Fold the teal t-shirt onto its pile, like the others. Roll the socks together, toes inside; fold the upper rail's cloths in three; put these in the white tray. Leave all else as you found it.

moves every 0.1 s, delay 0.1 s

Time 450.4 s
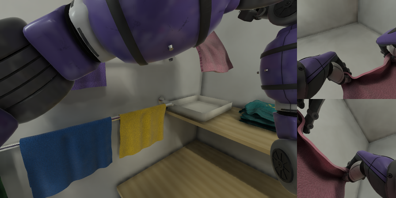C515 R548460368471522593486403518000t515539626i523550626m508551626r490543556e572544297 L514460341471522593514597482000t514464626i523450626m508451626r490457555e460503290 E500515

R505520528492500493500 L508520524492500493500e511494494
R506519527492499494500 L509519524492500493500e511495494
R506520527492500494500 L509520523492500493500e513496494
R506519526493500493500 L509519522493500493500e513496494
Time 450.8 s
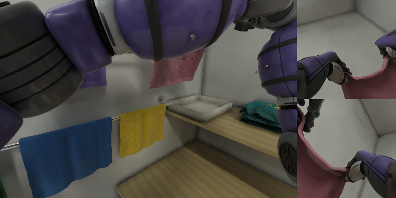C515 R551469379473535590476407530000t515539626i523550626m508551626r490543556e574540296 L518469350473535590524593471000t514464626i523450625m508451626r490457555e466500286 E500515

R505522528492500493500 L509520524492500493500e514500495
R505519528493500493500 L509519524492501493500e517503498
R505519527493500493500 L509519522492501494500e517508500
R504515521494500495500 L507516518494500495500e515507499
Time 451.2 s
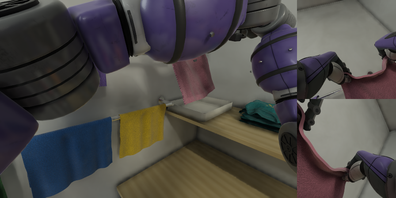C515 R553478391478547585467414539000t515539626i523550626m508551626r490543556e573534296 L522478360478548585533586460000t514464626i523451625m508451626r490457555e472500285 E500515

R503511514495500497500 L505512513496500497500e512501497
R502506508 L502506507498500498500
R500502503499500499500
L500500500
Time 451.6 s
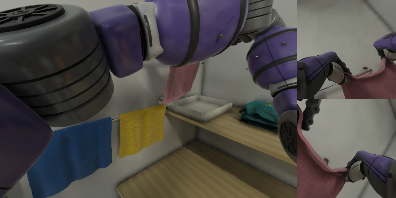C515 R554482397479553582463418544000t515539626i523550626m508551626r490543556e571529296 L524482365480553582537582456000t514464626i523451625m508451626r490457555e477501284 E500515

hold
hold
hold
hold
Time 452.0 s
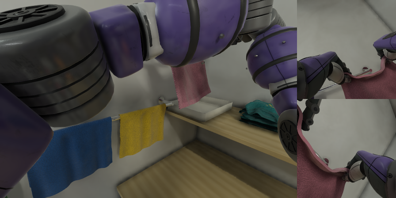C515 R554482396480553582463418544000t515539626i523550626m508551626r490543556e571528296 L524482365480553582537582456000t514464626i523451625m508451626r490457555e477501284 E500515

hold
hold
hold
hold
